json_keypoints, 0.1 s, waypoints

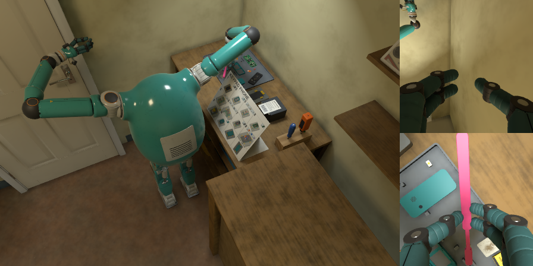R 245 -529 916, -15 21 -97, 61 79 8, 7, tips 0 -12 145, 12 12 146, -12 12 146. L 438 212 1281, 35 -94 -1, 94 35 -1, 22, tips 0 20 146, 12 -19 147, -12 -19 147. Base. Camera -1017 249 2275, 53 -24 -82, -45 -89 -3
{"right": {"points": [263.3, -555.0, 1032.1, 237.1, -539.8, 915.2, 253.4, -518.7, 917.3], "thumb": [0.0, -12.0, 145.0], "index": [11.5, 11.8, 146.1], "middle": [-11.5, 11.8, 145.9]}, "left": {"points": [396.7, 324.7, 1282.7, 458.4, 219.6, 1280.9, 418.6, 204.8, 1281.4], "thumb": [0.0, 20.3, 145.8], "index": [11.5, -19.2, 147.1], "middle": [-11.5, -19.4, 146.7]}, "base": [0.0, 0.0, 0.000]}

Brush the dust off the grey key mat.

{"right": {"points": [243.2, -563.0, 1026.8, 212.8, -551.0, 910.9, 216.9, -531.6, 913.6], "thumb": [0.0, 11.3, 132.8], "index": [11.5, -8.8, 136.1], "middle": [-11.5, -8.6, 136.4]}, "left": {"points": [397.2, 324.4, 1283.8, 458.3, 219.1, 1280.7, 418.5, 204.5, 1281.4], "thumb": [0.0, 20.4, 145.8], "index": [11.5, -19.3, 147.1], "middle": [-11.5, -19.3, 147.1]}}
